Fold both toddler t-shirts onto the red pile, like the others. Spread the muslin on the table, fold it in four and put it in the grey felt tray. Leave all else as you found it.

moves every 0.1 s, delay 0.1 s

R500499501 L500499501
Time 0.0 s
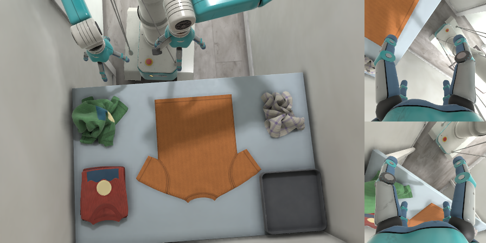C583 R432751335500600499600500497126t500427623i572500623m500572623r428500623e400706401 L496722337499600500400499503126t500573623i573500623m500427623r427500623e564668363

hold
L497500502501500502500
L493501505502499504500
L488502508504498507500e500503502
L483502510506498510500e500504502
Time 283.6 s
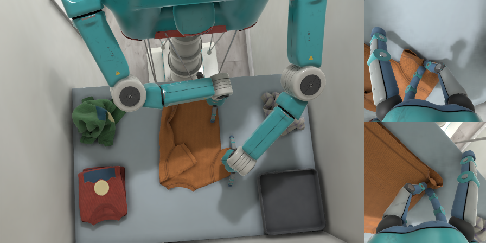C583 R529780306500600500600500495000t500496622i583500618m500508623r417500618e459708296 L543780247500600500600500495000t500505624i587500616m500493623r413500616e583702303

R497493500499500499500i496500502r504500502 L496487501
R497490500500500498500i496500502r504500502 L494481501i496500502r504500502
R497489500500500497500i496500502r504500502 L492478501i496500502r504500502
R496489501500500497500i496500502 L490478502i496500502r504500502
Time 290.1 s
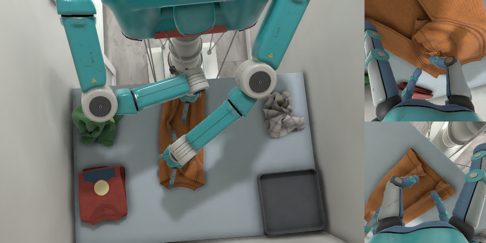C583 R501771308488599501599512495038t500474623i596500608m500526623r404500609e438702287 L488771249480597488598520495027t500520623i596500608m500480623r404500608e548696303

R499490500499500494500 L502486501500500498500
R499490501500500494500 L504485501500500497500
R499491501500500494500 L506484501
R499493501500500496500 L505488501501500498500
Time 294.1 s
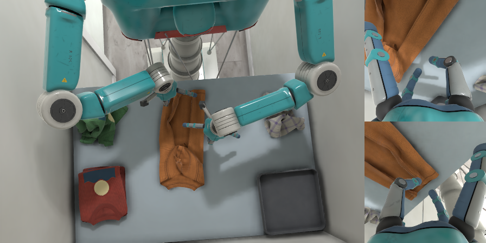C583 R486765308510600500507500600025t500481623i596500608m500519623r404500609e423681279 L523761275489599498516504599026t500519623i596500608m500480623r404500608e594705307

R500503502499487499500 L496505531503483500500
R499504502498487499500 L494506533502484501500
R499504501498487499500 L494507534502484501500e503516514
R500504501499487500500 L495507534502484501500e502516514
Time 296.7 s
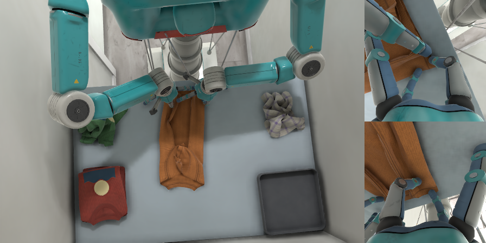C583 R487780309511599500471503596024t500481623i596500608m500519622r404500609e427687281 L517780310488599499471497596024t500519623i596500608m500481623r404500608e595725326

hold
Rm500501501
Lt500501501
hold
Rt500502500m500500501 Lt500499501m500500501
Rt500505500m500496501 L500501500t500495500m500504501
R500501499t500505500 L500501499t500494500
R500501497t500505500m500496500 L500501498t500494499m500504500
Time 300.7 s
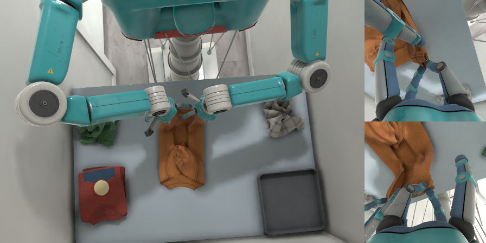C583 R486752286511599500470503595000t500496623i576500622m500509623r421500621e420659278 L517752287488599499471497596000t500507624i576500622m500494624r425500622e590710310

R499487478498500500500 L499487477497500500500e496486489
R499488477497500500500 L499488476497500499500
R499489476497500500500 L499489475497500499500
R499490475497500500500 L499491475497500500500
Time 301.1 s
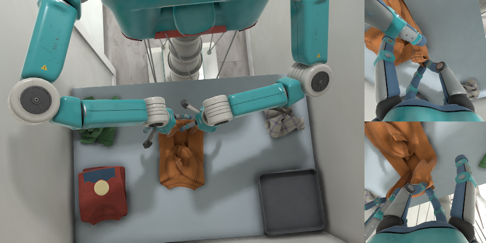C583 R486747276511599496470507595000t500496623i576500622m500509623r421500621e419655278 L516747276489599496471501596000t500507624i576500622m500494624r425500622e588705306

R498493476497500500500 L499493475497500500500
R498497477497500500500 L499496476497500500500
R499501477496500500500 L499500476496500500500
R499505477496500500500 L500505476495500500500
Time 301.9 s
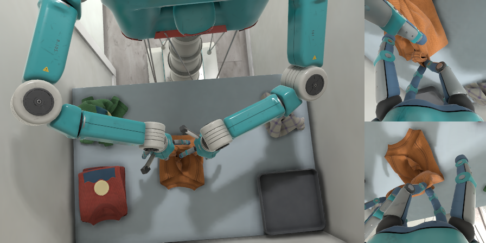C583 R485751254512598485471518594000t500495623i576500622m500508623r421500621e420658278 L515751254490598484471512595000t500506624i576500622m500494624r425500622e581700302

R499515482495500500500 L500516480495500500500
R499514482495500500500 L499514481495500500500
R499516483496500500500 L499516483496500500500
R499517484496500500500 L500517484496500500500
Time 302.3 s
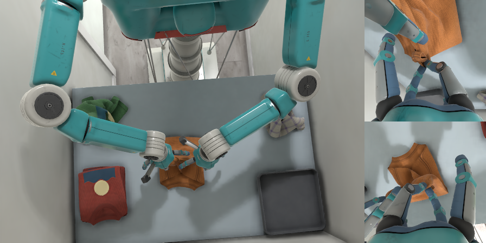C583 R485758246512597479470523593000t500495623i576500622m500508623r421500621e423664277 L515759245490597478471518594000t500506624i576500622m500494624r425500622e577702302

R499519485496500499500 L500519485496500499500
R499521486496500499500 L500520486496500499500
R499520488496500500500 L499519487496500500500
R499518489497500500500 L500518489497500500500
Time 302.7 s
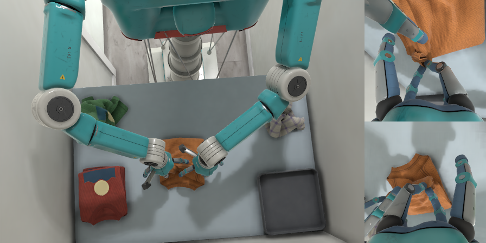C583 R484768239512596474471529591000t500495623i576500622m500508623r421500621e426672278 L515768238491596473471523593000t500506624i576500622m500494624r425500622e571703303

R500515492497500500500 L500515493498500500500
R500510495 L500511495498500500500
R500505498 L500505498
R500501500
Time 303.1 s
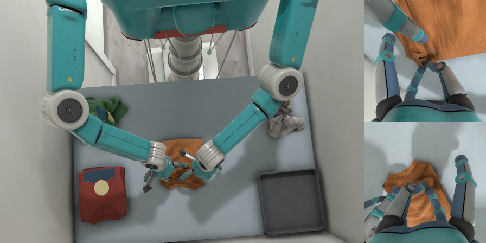C583 R484773236512595472471531590000t500495623i576500622m500508623r421500621e428677278 L515773236491595471471525592000t500506624i576500622m500494624r425500622e567704304

L500499501
hold
hold
R500497503 L499498503
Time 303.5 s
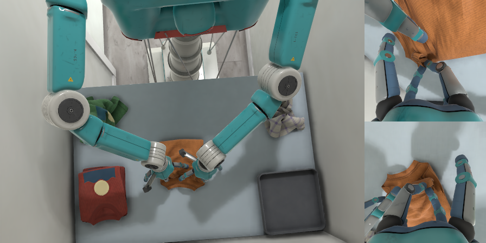C583 R485773236512595472471531590000t500495623i576500622m500508623r421500621e428677278 L515773236491595471471526592000t500506624i576500622m500494624r425500622e567704304

R500497506 L499497506
R500496507 L500497508
R500496508500501499500 L500497508
R500497506 L499497506
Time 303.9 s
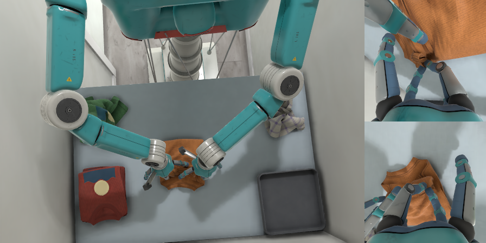C583 R485772238512595471471531590000t500495623i576500622m500508623r421500621e427676278 L515773238491595471471526592000t500506624i576500622m500494624r425500622e569705304

hold
hold
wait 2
R500499502499500500500 L500499501499501500500
R500500502t500526477i503500498m500463464r498500498 L500500502t500470474i503500498m500537460r497500499
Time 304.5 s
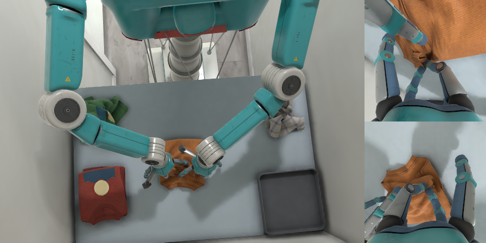C583 R485772239513595471472531591000t500495623i576500622m500508623r421500621e426676278 L515772239491595471471526592000t500506624i576500622m500494624r425500622e570706305

R500500502498499500500t500507491i510500494m500483486r492500495 L500500502498500500500t500490490i511500494m500516485r488500494
R500500501t500486499i515500491m500508499r489500493 L500500501t500512498i512500493m500490498r487500493
R499500500498500500500t500482501i515500491m500516501r489500493 L500500500498500500500t500518500i517500489m500483500r487500491
R499500499t500480502i513500491m500521503r490500492 L499500499498500500500t500520501i511500492m500479501r491500493
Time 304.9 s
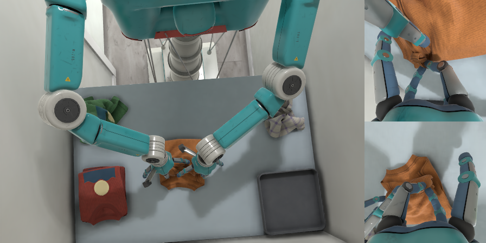C583 R485773240513594470471533590001t500492621i583500618m500507620r415500617e426676278 L515773239490594469471527592001t500508622i584500618m500493621r416500618e571707305

R500500495497500500500t500489501m500515502r492500494 L499499494497500500500t500511501i509500493m500485502r491500493
R500499489495500500500t500497500m500506501 L499498489495500500500t500503500m500494501
R499498486495500500500 L500497486495500500500t500499500
R499498486495500499500m500499500 L499498486495500500500m500501500
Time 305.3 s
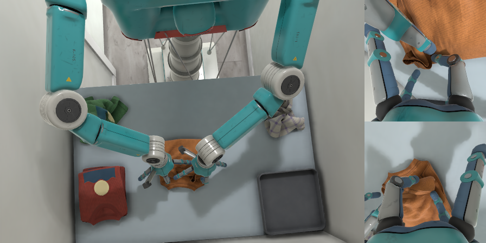C583 R485773236513593464471538588036t500475623i595500609m500525623r404500609e427677278 L514773235490593463471533590037t500525623i595500609m500475623r404500609e569706305

R499498487495500499500t500501500e504502499 L499498486495500500500
R499498487495500500500 L499498486495500499500m500501500e491495497
R500497486495500500500 L500497486495500499500e490493497
R500497486495500500500 L499497486495500500500
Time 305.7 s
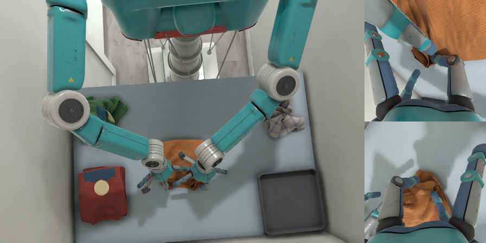C583 R484773229514590458471544585035t500476623i595500609m500524623r404500609e428678278 L514773228491590457471539587035t500524623i596500608m500476623r404500609e564704304

R499497486494500499500 L499497485495500500500
R499496486494500499500 L499496485494500500500
R499494489495500500500 L500494489495500499500
R500493494496500500500 L500492494496500499500
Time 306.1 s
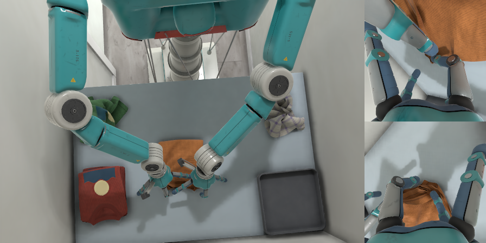C583 R484772224515586452472551582034t500476623i595500609m500524623r404500609e429679279 L514772222491587451471545585035t500524623i596500608m500476623r404500609e560703303

R500489498497500500500 L500489498497500500500
R499486500498500500500 L500486500497500500500
R500482501498500500500 L500482501
R500481501498500500500 L500481501498500500500
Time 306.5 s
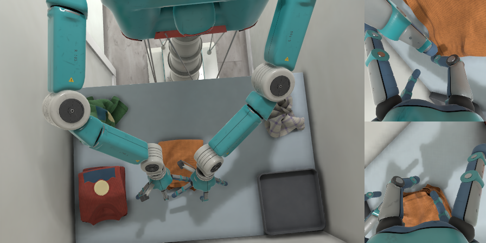C583 R484767222515584448472554579034t500476623i595500609m500524623r404500609e427676278 L514767220492584446472550582035t500524623i596500608m500476623r404500609e564702302

R500486501 L500486501
hold
hold
hold
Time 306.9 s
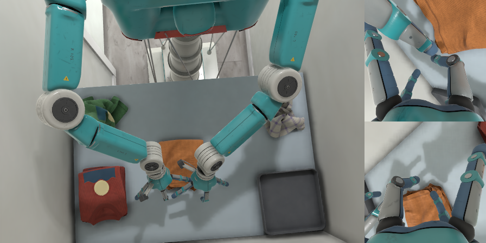C583 R484763222515583446472555578034t500476623i595500609m500524623r404500609e426674278 L514763220492583445472551581035t500524623i596500608m500476623r404500609e566701302

R500497502502501500500 L504496501
R500495503505502499500 L510493500
R501493505508503499500 L518489499500500501500
R501493508511504499500 L522485500500500502500
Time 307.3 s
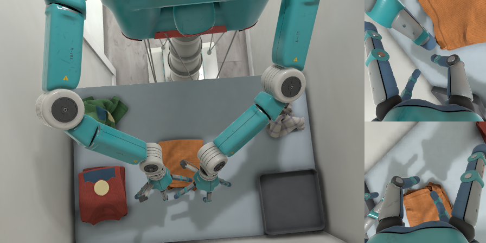C583 R484762223514587452474550583034t500476623i595500609m500524623r404500609e426672277 L518761220491583445471551581035t500524623i596500608m500476623r404500609e571701302

R502494511513504499500 L525483500500499502500e531495498
R503495513514504499500 L526483501
R505498515515504500500 L525483502500500501500
R508501518515504502500 L524484503500501502500
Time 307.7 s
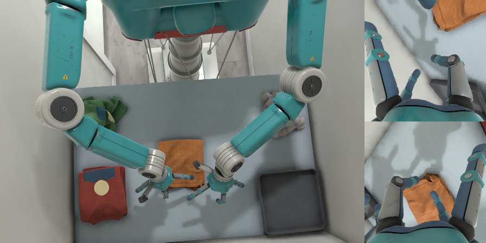C583 R485761228512595470480532593034t500476623i595500609m500524623r404500609e428670277 L529754220490583445470550581035t500524623i596500608m500476623r404500609e584699301

R515505522515504504500 L522485504501502502500
R520509524514504505500 L520485505501502502500
R523512524513503505500 L517487505500502501500
R522513523512503505500 L515489506500502501500
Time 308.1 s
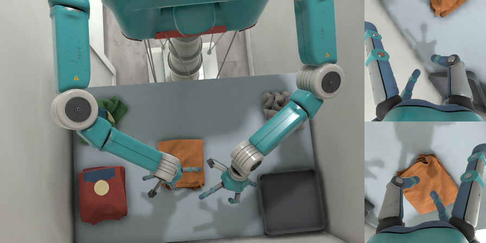C583 R493765238504599490484510598034t500476623i595500609m500524623r404500609e437675278 L538748222486583446471549582035t500524623i596500608m500476623r404500609e595697303

R518511520509502504500e526512505 L510492506
R513507514506501502500 L507494504
R507502506
hold
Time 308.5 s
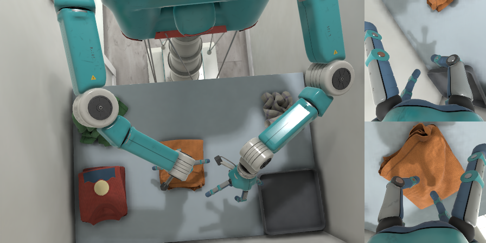C583 R499769245501600500486500599034t500476623i595500609m500524623r404500609e446680279 L541746223485583446471548583035t500524623i596500608m500476623r404500609e599697305

R500499501 L499498501
hold
Rt500488500i499500501m500511500r505500503 L500498501
Rt500472501i490500508m500518502r514500510
Rt500468501i489500508m500521503r515500510
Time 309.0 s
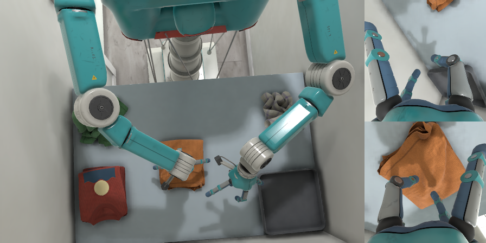C583 R499769245501600500486500599052t500465624i594500611m500531624r409500612e446680279 L541746223485583446471548583035t500524623i596500608m500476623r404500609e599697305

Rt500475499i490500507m500521501r517500510
Ri493500504m500519499r513500506
Rt500495499i492500504m500516498r510500504
Ri492500504m500510498r508500502
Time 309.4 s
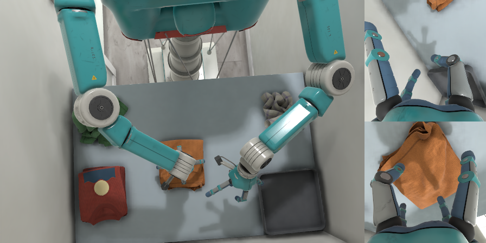C583 R499769245501600500486500599100t500441623i582500619m500554625r426500622e446680279 L541746223485583446471548583035t500524623i596500608m500476623r404500609e599697305

Ri492500503r508500502
Ri493500502r507500501
Ri494500502r507500501
Ri493500501r507500500
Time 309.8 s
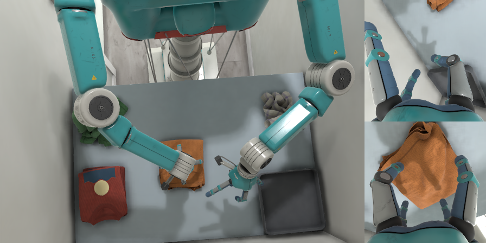C583 R499769245501600500486500599105t500440623i573500622m500559623r434500623e446680279 L541746223485583446471548583035t500524623i596500608m500476623r404500609e599697305

Ri493500501r506500500
Ri494500501
Ri493500500
R499500501i493500500r501500500
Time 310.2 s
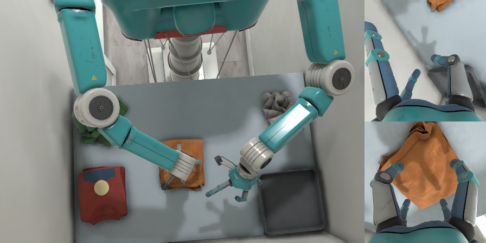C583 R499769245501600500486500599105t500441623i565500623m500559623r440500623e446680279 L541746223485583446471548583035t500524623i596500608m500476623r404500609e599697305

R499503501
R500507501
R500509501500500501500
R499511501
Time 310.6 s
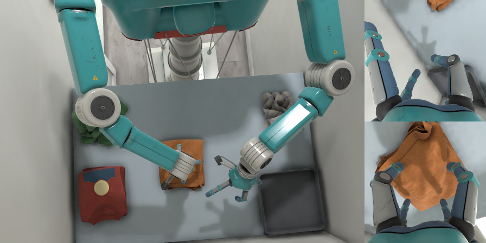C583 R499772245500600500486500599105t500441623i560500623m500559623r440500623e447682280 L541746223485583446471548583035t500524623i596500608m500476623r404500609e599697305

R499512501
R500512502
R500510501
R500507501
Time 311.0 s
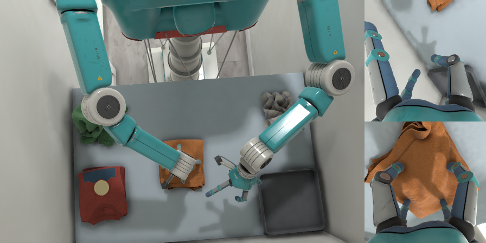C583 R499778245500600500486500599105t500441623i560500623m500559623r440500623e449687282 L541746223485583446471548583035t500524623i596500608m500476623r404500609e599697305

R500504501
R500502501
hold
hold
hold
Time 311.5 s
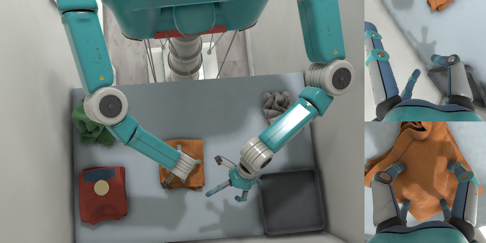C583 R499779245500600500486500599105t500441623i560500623m500559623r440500623e449688282 L541746223485583446471548583035t500524623i596500608m500476623r404500609e599697305

R499500501
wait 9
R499500501499501501500
R499500502499506501500
R499500503500512500500
R499500503500516500500
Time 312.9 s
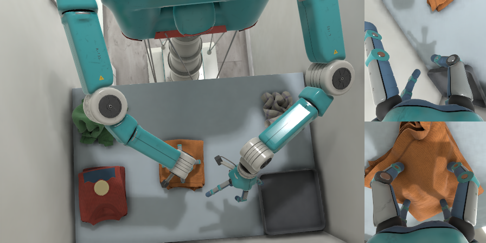C583 R499779245500600500492500600105t500441623i560500623m500559623r440500623e449687282 L541746223485583446471548583035t500524623i596500608m500476623r404500609e599697305

R499500503500517501500
R498499503500517501500
R498500504500517500500
R498500503500518500500
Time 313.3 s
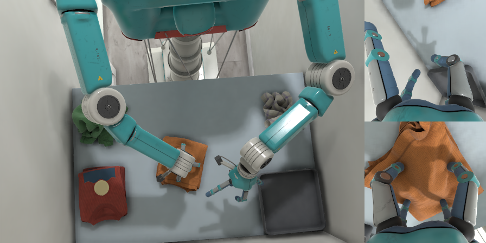C583 R498779246500600500516500599105t500441623i560500623m500559623r440500623e448687282 L541746223485583446471548583035t500524623i596500608m500476623r404500609e599697305

R499500504500518501500
R499500503500517501500
R498500503500517500500
R498500503500517500500
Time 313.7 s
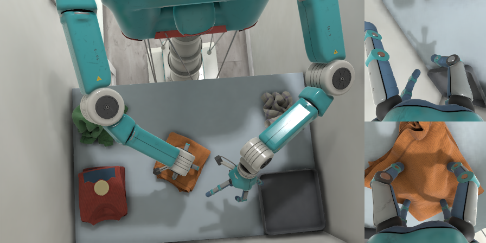C583 R498779247500600500543500590105t500441623i560500623m500559623r440500623e446687282 L541746223485583446471548583035t500524623i596500608m500476623r404500609e599697305

R498500504500517501500
R498500504500518501500
R498500503500517501500
R498500503500511500500
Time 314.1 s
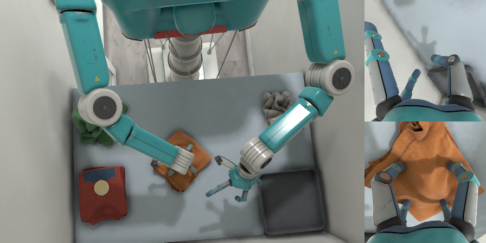C583 R498779248500600500561500579105t500441623i560500623m500559623r440500623e446687281 L541746223485583446471548583035t500524623i596500608m500476623r404500609e599697305

R499500502500505500500
hold
hold
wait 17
R499500502500502501500
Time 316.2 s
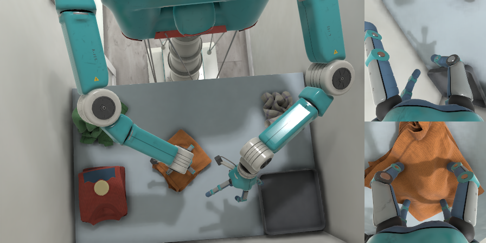C583 R497779248500600500567500574105t500441623i560500623m500559623r440500623e445687281 L541746223485583446471548583035t500524623i596500608m500476623r404500609e599697305

R499500502500504501500
R498500503500508501500
R498500505500512500500
R497500506500514500500
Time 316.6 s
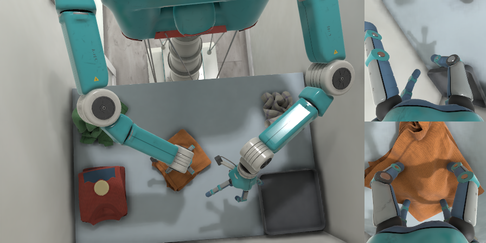C583 R497779249500600499574500567105t500441623i560500623m500559623r440500623e445686281 L541746223485583446471548583035t500524623i596500608m500476623r404500609e599697305

R496500507500516501500
R496500508500517501500
R497500509500518500500
R497500509501518500500
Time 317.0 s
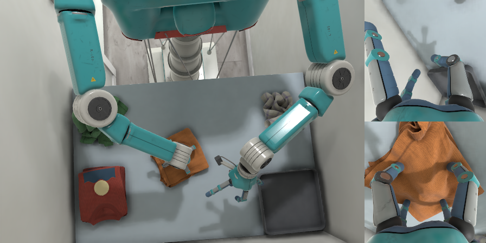C583 R496779252500600499587501550105t500441623i560500623m500559623r439500623e443686281 L541746223485583446471548583035t500524623i596500608m500476623r404500609e599697305

R496500509501518500500
R496500509500518501500
R495501510500517501500
R495500510500517500500
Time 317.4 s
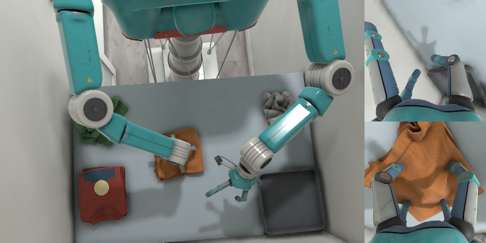C583 R495779255499600499597501523105t500441623i560500623m500559623r439500623e440685280 L541746223485583446471548583035t500524623i596500608m500476623r404500609e599697305

R495500511501518500500
R495500511501518500500
R495501511500518500500
R495500511500518501500
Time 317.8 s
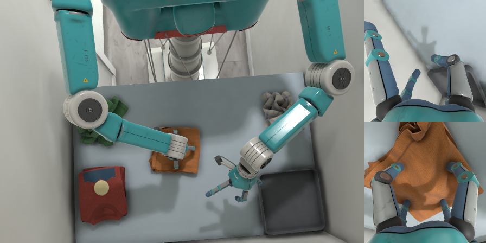C583 R493779259500600499600500498105t500441623i560500623m500559623r439500623e437684280 L541746223485583446471548583035t500524623i596500608m500476623r404500609e599697305

R495500512501517501500
R495500512501517500500
R494501512500518500500
R494500512500518501500
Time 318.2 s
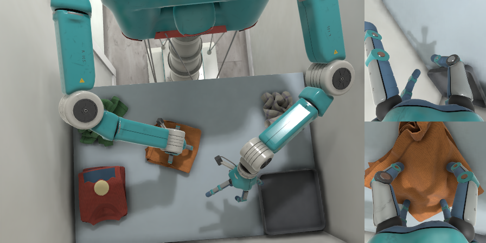C583 R491779264500600500596500472105t500441623i559500623m500559623r439500623e434684279 L541746223485583446471548583035t500524623i596500608m500476623r404500609e599697305

R494500512501518501500
R494500513501518500500
R494500513500517500500
R494501514500517500500
